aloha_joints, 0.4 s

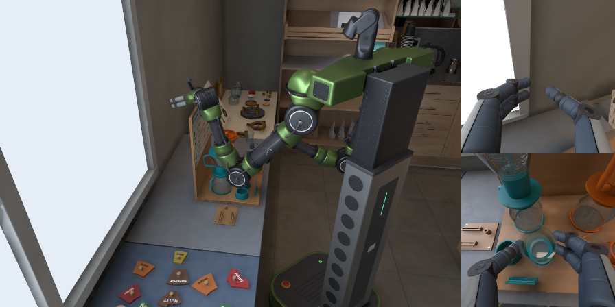R joints -44 5 110 46 -79 72, 413 223 116, 45 55 -70, 77 -63 0, 43, tips 0 -30 145, 12 31 147, -12 29 147. L joints 37 32 131 51 -95 90, 596 469 477, 85 40 -34, 43 -91 0, 24, tips 0 21 145, 12 -20 146, -12 -21 147. Torso joints 573. Base. Camera -706 1101 1075, 70 -49 -52, -58 -81 -1
[0.646, 0.563, 2.286, 0.895, -1.655, 1.567, 0.19, 0.000, 0.021, 0.145, 0.012, -0.020, 0.146, -0.012, -0.021, 0.147, -0.766, 0.086, 1.919, 0.800, -1.374, 1.253, 0.34, 0.000, -0.030, 0.145, 0.012, 0.031, 0.147, -0.012, 0.029, 0.147, 0.573, 0.000, 0.000, 0.000]

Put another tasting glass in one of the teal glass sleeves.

[0.646, 0.563, 2.286, 0.895, -1.655, 1.566, 0.19, 0.000, 0.021, 0.145, 0.012, -0.019, 0.146, -0.012, -0.021, 0.147, -0.763, 0.079, 1.898, 0.806, -1.357, 1.230, 0.22, 0.000, -0.018, 0.142, 0.012, 0.020, 0.144, -0.012, 0.018, 0.145, 0.573, 0.000, 0.000, 0.000]
